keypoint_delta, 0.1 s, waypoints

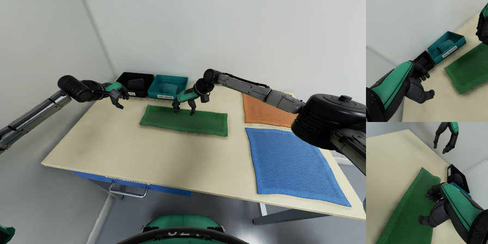R 7 457 455, -1 100 -1, -98 -1 21, 55, tips 15 12 125, 21 82 125, 4 82 126, -12 83 122, -28 85 110. L -268 391 457, 2 98 22, -18 22 -96, 36, tips 15 -22 124, 21 -72 125, 4 -72 125, -13 -72 121, -27 -74 109. Base. Head 0 44. Camera 1327, 0 76 65, 100 0 0

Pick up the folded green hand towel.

R500508502504500499496500501t500500500i500500500m500500500r500500500l500500500 L500501501499500495501498504t500500500i500500500m500500500r500500500l500500499 B500500500 E495500
